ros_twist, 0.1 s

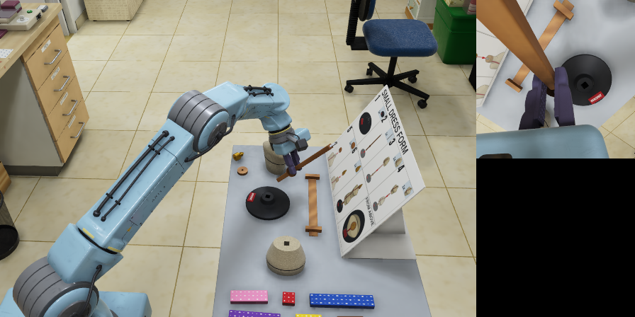R 539 -439 152, -33 -35 -88, -71 70 -1, 10. Base. Camera -355 -374 971, 75 7 -66, 7 -100 -3

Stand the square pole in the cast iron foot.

twist: {linear: {x: 0.074, y: 0.007, z: 0.012}, angular: {x: -0.74, y: 0.60, z: 0.76}}
gripper: {position: 0.000}
cmd_vel: {linear: {x: 0.000, y: 0.000}, angular: {z: 0.00}}
